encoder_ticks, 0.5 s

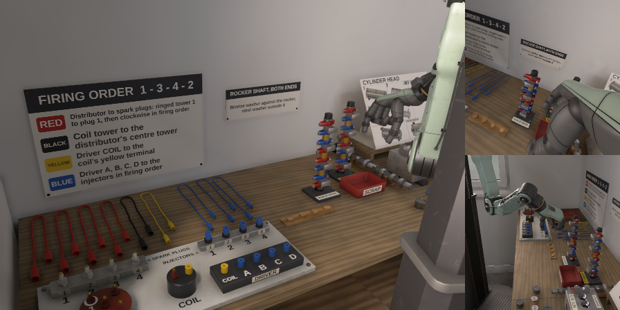R joints 31 16 104 42 -105 -31, 549 -99 1073, -13 30 -94, 91 40 0, 53, tips 19 7 148, 19 106 150, 8 53 89, -13 48 80. Torso joints 812. Base. Camera -559 438 1501, 91 -6 -41, -6 -100 2
2399,2224,3236,2526,851,1692,53,19,7,148,19,106,150,8,53,89,-13,48,80,812,0,0,2048

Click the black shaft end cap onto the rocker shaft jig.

done
